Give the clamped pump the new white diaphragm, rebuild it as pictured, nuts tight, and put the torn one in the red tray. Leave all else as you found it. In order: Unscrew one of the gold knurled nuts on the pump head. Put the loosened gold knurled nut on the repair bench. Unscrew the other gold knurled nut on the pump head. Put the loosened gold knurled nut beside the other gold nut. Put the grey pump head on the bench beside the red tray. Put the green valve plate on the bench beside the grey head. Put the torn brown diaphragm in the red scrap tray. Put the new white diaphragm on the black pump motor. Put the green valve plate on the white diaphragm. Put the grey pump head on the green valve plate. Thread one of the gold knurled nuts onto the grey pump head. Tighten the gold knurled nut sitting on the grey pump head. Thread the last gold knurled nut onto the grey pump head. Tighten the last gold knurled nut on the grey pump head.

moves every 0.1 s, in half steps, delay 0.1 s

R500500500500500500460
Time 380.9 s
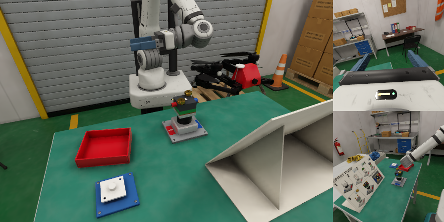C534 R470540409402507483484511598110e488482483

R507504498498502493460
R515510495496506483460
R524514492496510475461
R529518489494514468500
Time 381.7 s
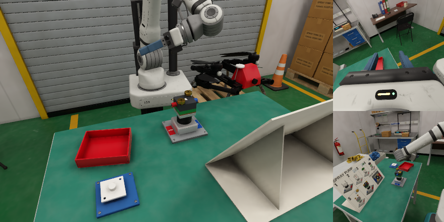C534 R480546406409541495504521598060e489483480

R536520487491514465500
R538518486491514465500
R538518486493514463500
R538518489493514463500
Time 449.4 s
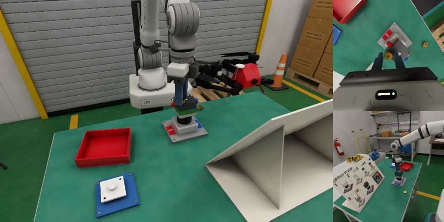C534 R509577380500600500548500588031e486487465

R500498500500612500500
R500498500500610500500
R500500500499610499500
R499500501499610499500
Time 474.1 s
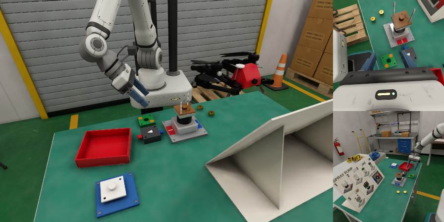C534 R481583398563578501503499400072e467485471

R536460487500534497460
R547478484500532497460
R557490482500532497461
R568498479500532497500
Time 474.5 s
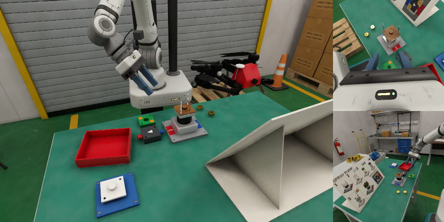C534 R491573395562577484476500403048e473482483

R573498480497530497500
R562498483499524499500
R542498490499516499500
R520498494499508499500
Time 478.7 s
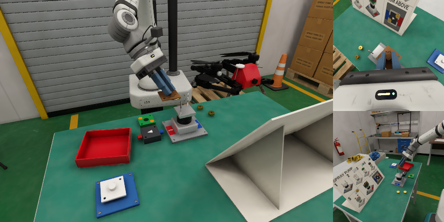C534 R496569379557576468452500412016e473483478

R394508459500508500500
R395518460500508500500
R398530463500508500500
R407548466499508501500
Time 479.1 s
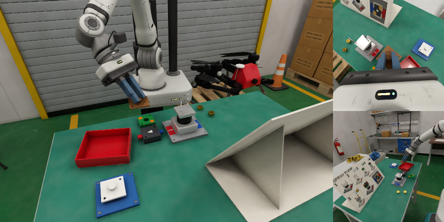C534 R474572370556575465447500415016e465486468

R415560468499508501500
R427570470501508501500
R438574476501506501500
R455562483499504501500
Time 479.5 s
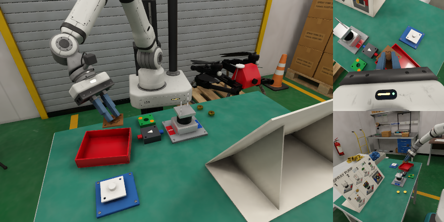C534 R457585363554576463443501418016e456493456

R473544491499504501500
R487520496
R496506499
hold
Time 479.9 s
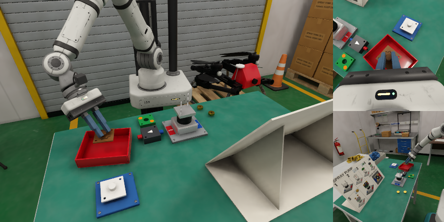C534 R451593361553576461441500419016e453496453

hold
hold
R500512500
R500526500
R500542500
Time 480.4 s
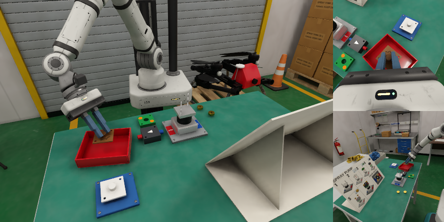C534 R451595361552576461441500419016e453496452

R501550501
R501546501
R500534500
R500522500
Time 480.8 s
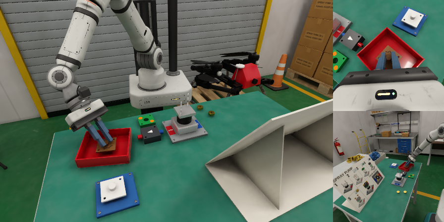C534 R452604361553576461441500419016e451500448

R500512500
hold
hold
hold
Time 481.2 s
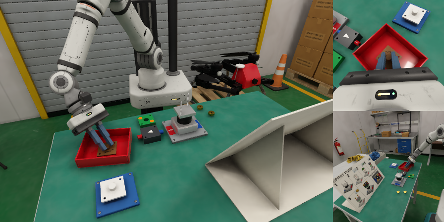C534 R452606361553576461441500419016e450500447

R500502500500500500514
hold
hold
hold
hold
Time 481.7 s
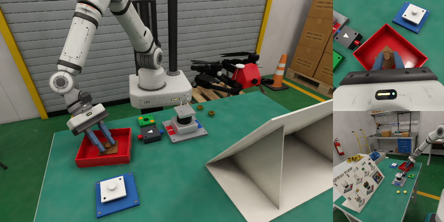C534 R451606361553576461441500419030e450500447

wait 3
R501488501
R500472500
R501450493500498500500
R503438481500496500500
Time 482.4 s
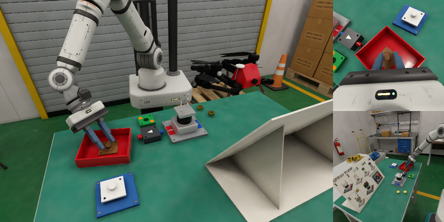C534 R452601361553576462441500419030e452498449

R509446454500494500500
R515464427500492500500
R516484409500492500500
R516496406500494500500
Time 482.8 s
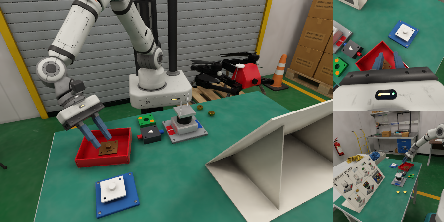C534 R454593347554576465446500416030e453502443

R516500412500494500500
R515500419
R512500437499496499500
R508500459
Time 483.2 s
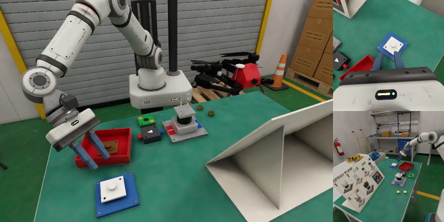C534 R457593332556576467449500414030e452510433

R503500481
hold
R500498500
hold
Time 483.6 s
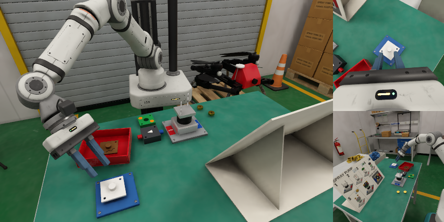C534 R458593328556576467449500414030e452514430

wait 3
R508512494500498500500
R519526488500494500500
R528538482500492500500
R532540480500492500500
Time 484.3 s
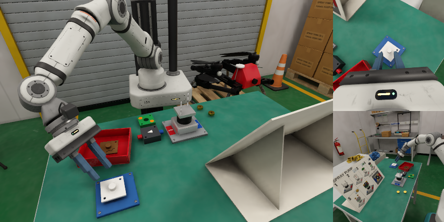C534 R460595327557576468451500413030e453516428

R526532483500494500500
R516522488
R507510495
hold
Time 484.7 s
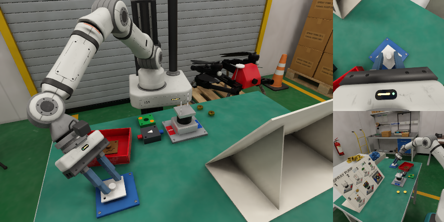C534 R465602323558576471455500411030e454522423

hold
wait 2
R500500500500500500478
hold
hold
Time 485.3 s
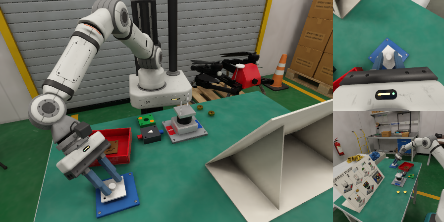C534 R465603323558576471455500411027e454522423

hold
hold
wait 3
R500486500
R500468503
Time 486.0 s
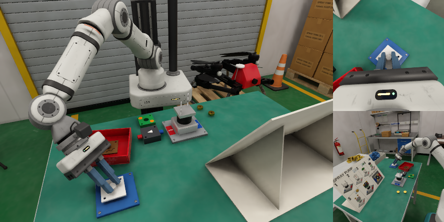C534 R465603323558576471455500411016e454521423

R496446516
R489434533
R480436560
R476444582
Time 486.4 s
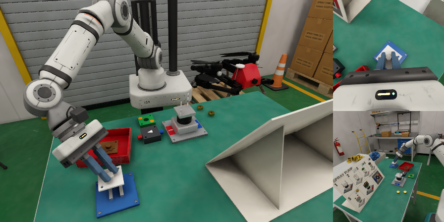C534 R464591328558576470455500411016e454512431

R485450593
R504456596
R532462592
R554464586
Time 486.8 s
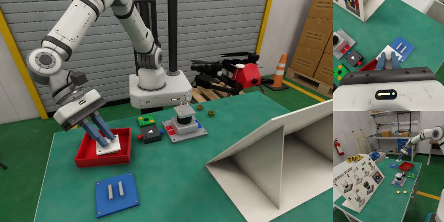C534 R462581347558576470454499411016e458498447

R574468576
R582474570
R588476564
R589478560
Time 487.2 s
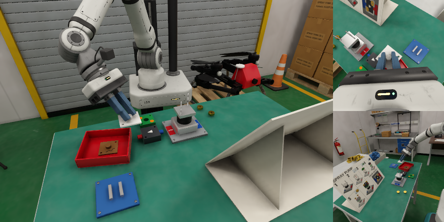C534 R476576361558576470454500411016e465490459

R592478557
R593478556
R592478557
R589482554
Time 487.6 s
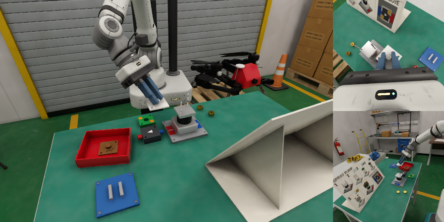C534 R495571374558576470454500411016e473484473

R580490549
R565500541
R541514527
R519522512
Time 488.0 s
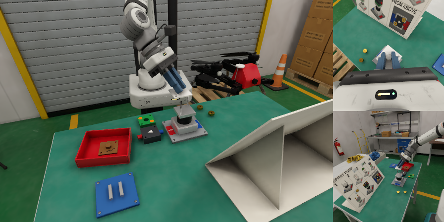C534 R513570385558576470455500411016e477482485

R506516503
hold
R500500500
hold
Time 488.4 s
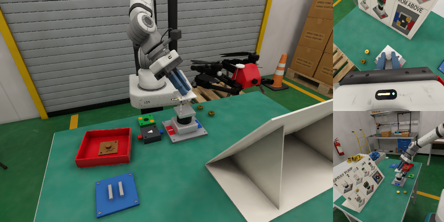C534 R514572386558576471455500411016e477482484

hold
hold
hold
R500502500
R500506500
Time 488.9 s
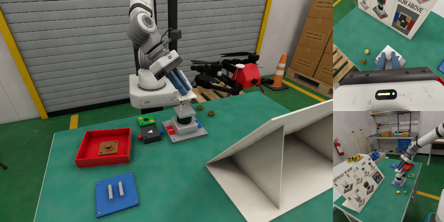C534 R514572386558576471455500411016e477482484

R500508500
R500510500
R500510500
R500510500
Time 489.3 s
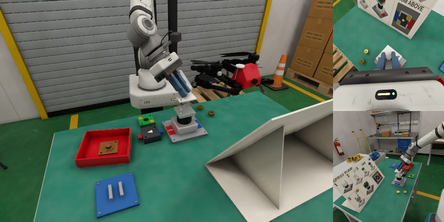C534 R515575386558576471455500411016e477482483

R500510500
R500512500
R500512500
R499510501
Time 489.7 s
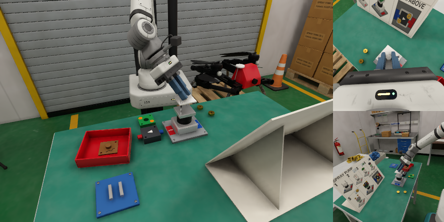C534 R515577386558576471455500411016e477482481

R499510501
R500510500
R500512500
R500510500
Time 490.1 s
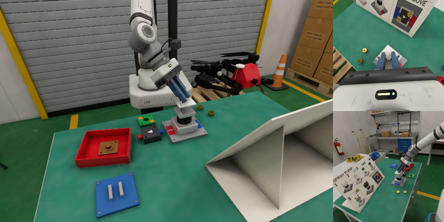C534 R514580386558576471455500411016e477482480

R500510500
R500510500
R500510500
R499510501
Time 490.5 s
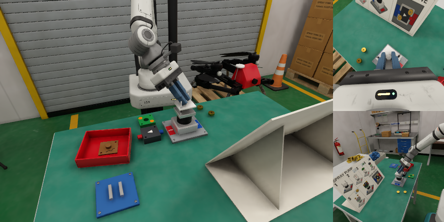C534 R514582386558576471455500411016e477483479

R499512501
R500512500
R500512500
R500510500
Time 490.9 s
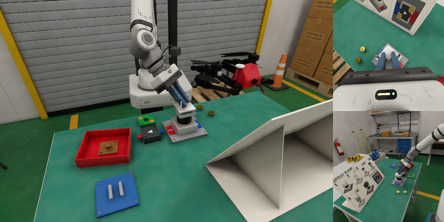C534 R514584386558576471455500411016e477483477

R500510500
R500510500
R500508500
hold
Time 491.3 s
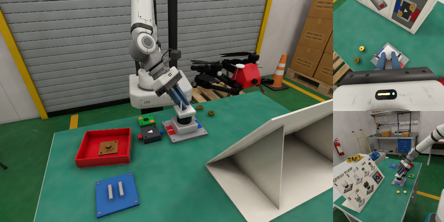C534 R514586386558576471455500411016e477483476

hold
hold
R500502500500498500510
R500502500500498500506
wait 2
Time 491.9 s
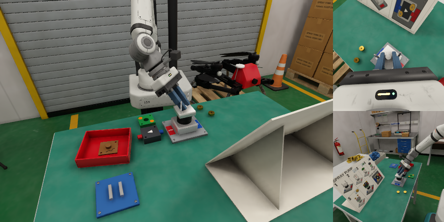C534 R514586386558576471455500411026e477484475

hold
hold
hold
hold
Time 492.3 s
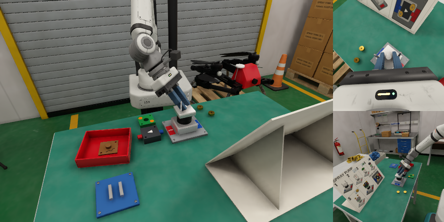C534 R514586386559576471455500411022e477484475

hold
R493486505
R483470509
R474452514
R467446516
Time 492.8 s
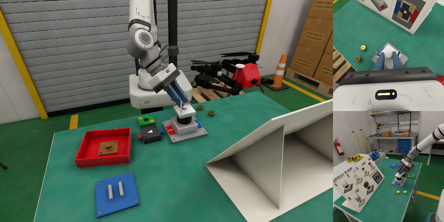C534 R511581388558576471455500410022e477482480

R461448519500492500500
R451456520501482501540
R434474521500474503540
R422492523500468503540
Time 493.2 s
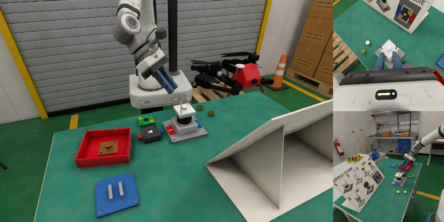C534 R501572392561576478466500406022e475481485

R425502523501466501540
R434510521501464501540
R446524518500464503538
R455538516502462504500
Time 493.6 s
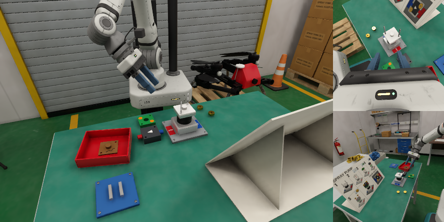C534 R487573396563577491487499401054e472482481

R467558513502462504500
R475572510500462503500
R483584509500466503500
R490588507500468503500
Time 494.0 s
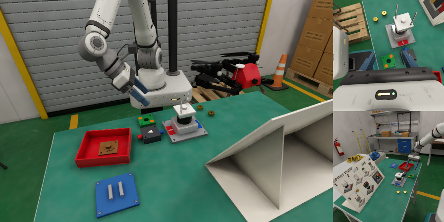C534 R480588399561578510517500402078e466488465

R496572507500474503500
R497548503500482503500
R500522503
hold
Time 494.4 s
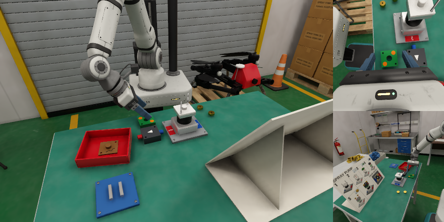C534 R480599399558579519531500405078e464492456

R500500500500500500500
hold
hold
hold
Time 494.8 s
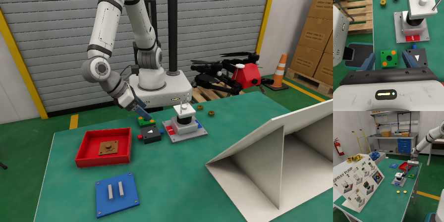C534 R480599399558579519531500405078e464492456

hold
R500510500
R500522500
R500532500
R500534500
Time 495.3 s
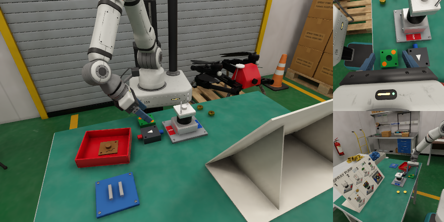C534 R480603399558579519531500405078e463493453

R499528501
R499522501
hold
hold
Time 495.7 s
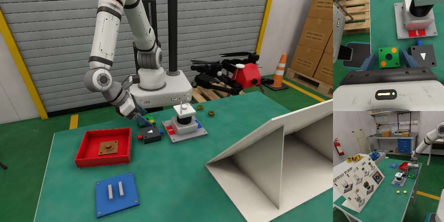C534 R480608400558579519531500405078e463495451

hold
R500500500500498500470
hold
hold
hold
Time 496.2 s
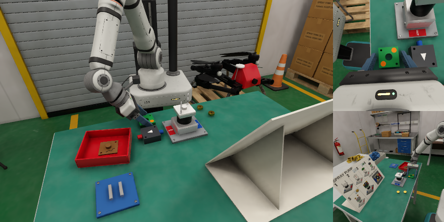C534 R480608399558579519532500405067e462495450

hold
hold
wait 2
R500484500
R500464500
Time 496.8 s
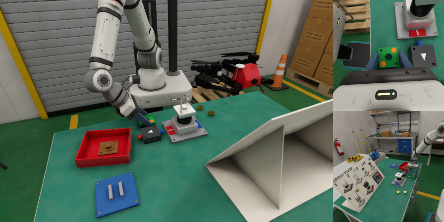C534 R480608399558579520532500405057e463495451

R500436500
R500416500
R503402500
R506396500
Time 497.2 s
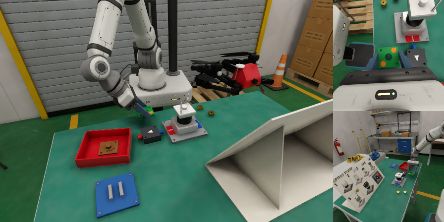C534 R480596399558579519532500405057e465491458

R514396494
R528404490
R553430481
R580458473
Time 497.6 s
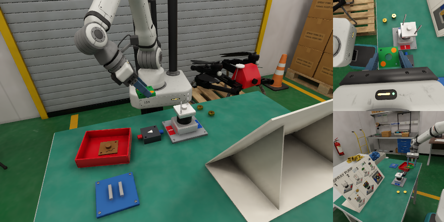C534 R483575398558579519532500405057e468486468

R593482466
R598494465
R593502466
R586508468499502499500
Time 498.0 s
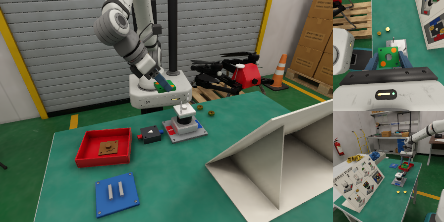C534 R504569391557579520532501405057e475487464

R560518479
R532524489
R511518497
hold
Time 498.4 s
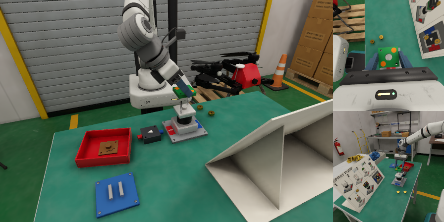C534 R515573388558579519532500405057e478489461

hold
hold
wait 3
R499502499
R499506499
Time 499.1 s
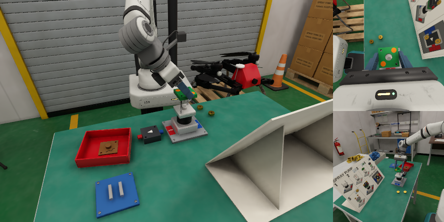C534 R515573387558579519531500405057e478489461

R499510499
R499510501
R499510501
R500510500
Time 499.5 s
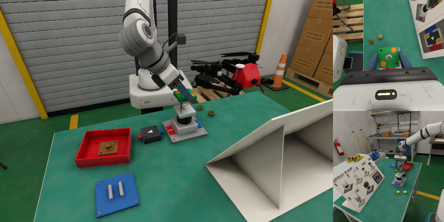C534 R514575387558579519531500405057e478489460

R500512500
R500512500
R500512500
R500510500
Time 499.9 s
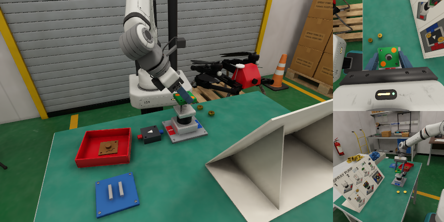C534 R514578387558579519531500405057e478489459

R501510501
R501510501
R500510500
R499510499
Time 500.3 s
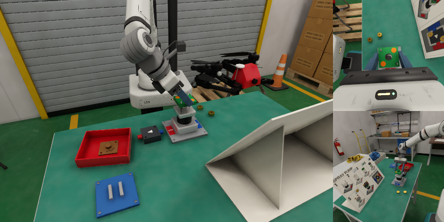C534 R515580387558579519531500405057e478490458

R500512500
R500512500
R500510500
R499510501
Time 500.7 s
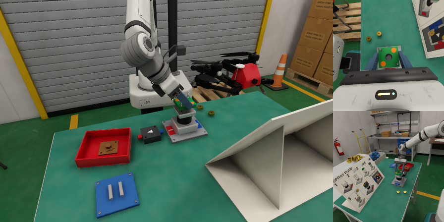C534 R515582387558579519532500405057e478490457

R499512501
R500512500
R500510500
R500510500
